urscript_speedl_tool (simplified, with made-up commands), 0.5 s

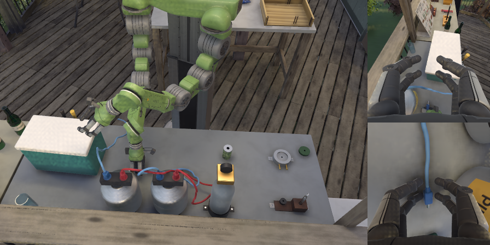R -232 1213 672, -1 95 -31, -4 -31 -95, 23, tips 19 -19 146, 18 20 147, -18 20 147, -18 -20 146. L -386 840 661, -80 60 -4, -5 -1 100, 30, tips 18 23 147, 18 -23 146, -18 -23 147, -18 23 147. Base. Camera 2033, -1 78 62, 100 1 0

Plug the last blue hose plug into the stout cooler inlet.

right: speedl(in_tool([-0.001, -0.003, 0.008, 0.00, 0.00, 0.00]), a=5)
right: rq_move(255)
right: set_thumb([0.000, 0.034, -0.016])
right: set_index([0.000, -0.049, -0.024])
right: set_middle([0.000, -0.051, -0.024])
right: set_ring([0.000, 0.050, -0.023])
left: speedl(in_tool([0.000, 0.001, 0.000, 0.00, 0.00, 0.00]), a=5)
left: rq_move(194)
left: set_thumb([0.000, 0.000, 0.000])
left: set_index([0.000, 0.000, 0.000])
left: set_middle([0.000, 0.000, 0.000])
left: set_ring([0.000, 0.000, 0.000])
set_base([0.000, 0.000, 0.000])
